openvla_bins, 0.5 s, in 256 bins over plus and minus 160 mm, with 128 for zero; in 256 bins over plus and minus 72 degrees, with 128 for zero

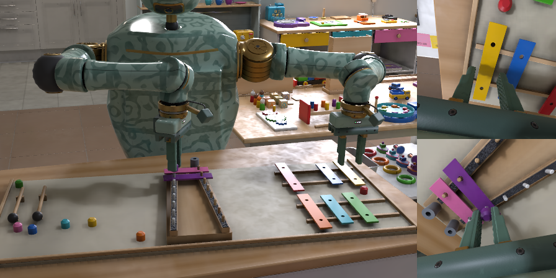R -80 58 1326, -1 94 35, -30 33 -89, 17. L 355 51 1423, 0 94 35, -99 5 -15, 36. Base. Camera 1456, 0 -94 -35

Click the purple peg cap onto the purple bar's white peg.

127 133 130 128 127 127 0 128 128 128 128 128 128 83 128 128 128
